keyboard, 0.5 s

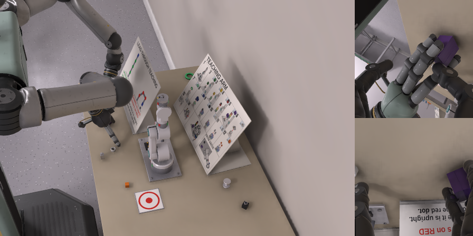R -237 1405 1320, 30 94 18, -43 -4 90, 126, tips 0 -76 145, 23 74 147, 0 91 137, -23 51 154. L -288 1356 1394, -24 62 -74, 89 45 10, 55, tips 0 36 145, 23 -98 133, 0 -37 146, -23 -103 129. Base. Camera 1432, 2 71 71, 100 -3 0

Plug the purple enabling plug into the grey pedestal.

R> a1 r6 ring 0 1 -1 L> z12 thumb 0 5 0
